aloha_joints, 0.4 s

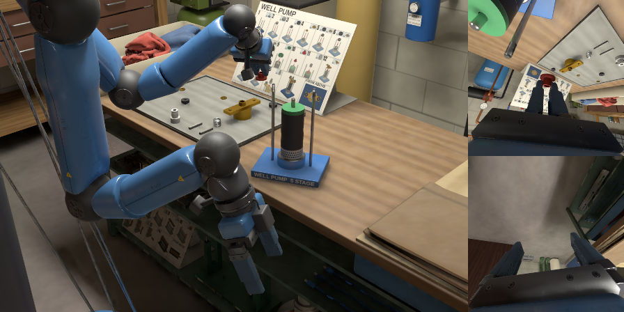R joints 54 -7 133 2 -105 -5, 293 -495 134, 24 -27 -93, 75 66 0, 94. L joints -30 30 98 -40 -106 53, 613 70 251, 51 42 -75, -67 74 -3, 15. Torso joints 686. Base. Camera -105 -1170 794, 40 78 -49, 89 -46 -2
[-0.521, 0.515, 1.717, -0.703, -1.855, 0.926, 0.16, 0.941, -0.126, 2.321, 0.036, -1.824, -0.081, 1.00, 0.686, 0.000, 0.000, 0.000]

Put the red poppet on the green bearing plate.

[-0.674, 0.680, 1.534, -0.773, -1.914, 1.016, 0.12, 0.941, -0.126, 2.321, 0.036, -1.825, -0.081, 1.00, 0.686, 0.000, 0.000, 0.000]
